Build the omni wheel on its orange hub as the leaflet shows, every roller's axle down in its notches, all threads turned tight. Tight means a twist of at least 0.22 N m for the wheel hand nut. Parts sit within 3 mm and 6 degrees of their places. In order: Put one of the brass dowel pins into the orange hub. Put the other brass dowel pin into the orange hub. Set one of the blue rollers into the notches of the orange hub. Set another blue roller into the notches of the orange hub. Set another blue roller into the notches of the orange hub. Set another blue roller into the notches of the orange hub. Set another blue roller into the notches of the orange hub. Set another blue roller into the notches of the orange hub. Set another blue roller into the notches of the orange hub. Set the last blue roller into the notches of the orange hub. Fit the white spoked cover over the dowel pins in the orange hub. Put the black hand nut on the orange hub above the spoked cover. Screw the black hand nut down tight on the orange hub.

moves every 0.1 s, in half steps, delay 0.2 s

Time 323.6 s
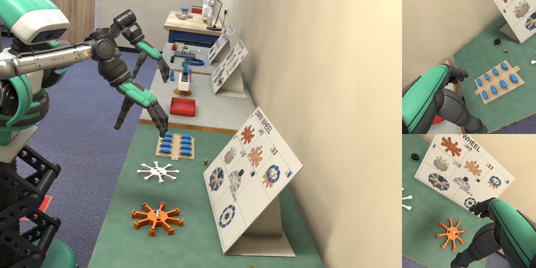C522 R473602498500600500600500505096t515488623i521606624m504606625r487607622l472604602e376573456 L463600620501600500400501494096t515512623i521394624m504394625r487393622l472396602e404587689

hold
B503500504
B509499514
B518498529
B526497542
B533497551
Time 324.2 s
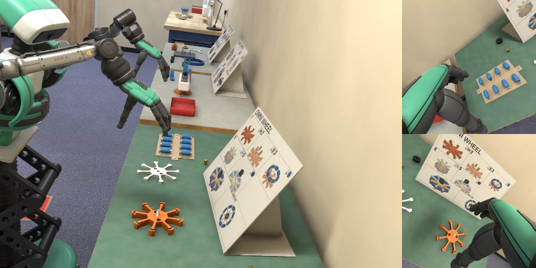C522 R476602501501600501600499507096t515488623i521606624m504606625r487607622l472604602e379573456 L464600623501600500400501492096t515512623i521394624m504394625r487393622l472396602e404587689

R505502502 L505502502 B536497557
B536497558
B533497554
B529497545
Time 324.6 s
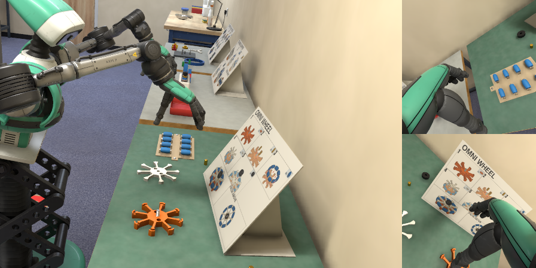C522 R500603520500600501598500521096t515488623i521606624m504606625r487607622l472604602e407573462 L470601639500600500403500478096t515512623i521394624m504394625r487393622l472396602e400587696

B521498534
B512499519
hold
hold
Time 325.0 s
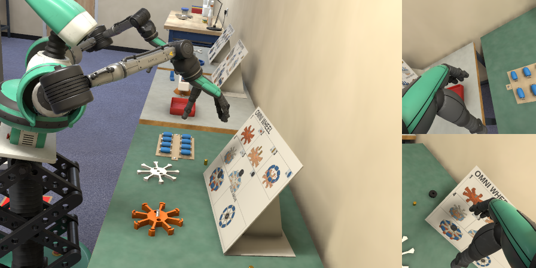C522 R516603539500600500595500532096t515488623i521606624m504606625r487607622l472604602e433573470 L473601653500600500406500467096t515512623i521394624m504394625r487393622l472396602e396587702

hold
hold
hold
hold
